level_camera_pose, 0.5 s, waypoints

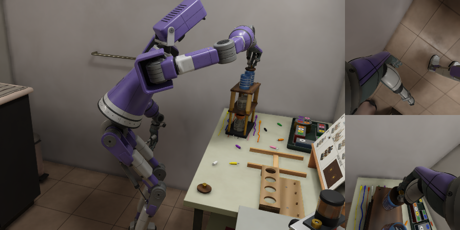R 463 372 1762, 0 100 6, 77 -4 64, 7, tips 14 32 124, 25 55 126, 6 54 125, -10 43 56. L -120 1026 1970, -51 59 -62, -28 -80 -53, 96, tips 15 12 123, 21 -106 124, 4 -106 125, -13 -107 122. Base. Camera 1512, 2 37 93, 100 -5 0
R616593691500600506577496564007t500500500i500500500m500500500r500500500 L470757742449559438472420447096t500500500i500500500m500500500r500500500 B500500500

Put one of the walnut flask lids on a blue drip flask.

R615596691500600506577496564000t503516495i496488495m500494497 L470757743
